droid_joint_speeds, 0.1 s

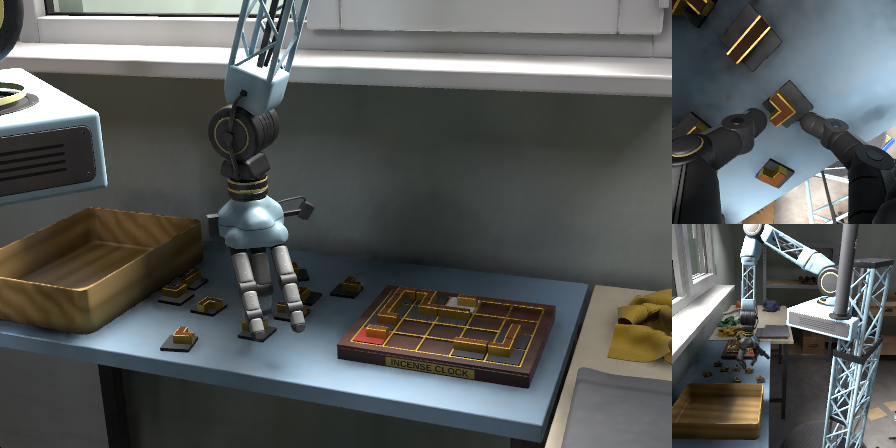R joints -3 59 21 129 66 -18 49, 462 185 55, 1 3 -100, -17 -98 -3, 32, tips 0 -29 176, 30 124 157, 0 27 178, -30 125 157. Torso joints 691. Camera -61 -992 624, 47 82 -33, 86 -51 -3

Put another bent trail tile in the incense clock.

[0.06, 0.13, 0.03, -0.05, -0.14, -0.07, 0.07, 0.79, 0.000, 0.000, 0.000, 0.000, 0.000, 0.000, 0.000, 0.000, 0.000, 0.000, 0.000, 0.000, -0.001]
